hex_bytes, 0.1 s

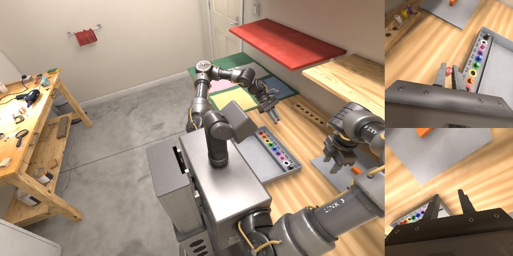R 434 713 434, 0 100 0, -1 0 -100, 44. L 340 762 769, 43 69 -58, -81 1 -59, 15. Base. Camera 860, -11 70 71, 99 16 0

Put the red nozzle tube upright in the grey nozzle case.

8008008008008008009A97CC8AA7CF76A805885E92800800800
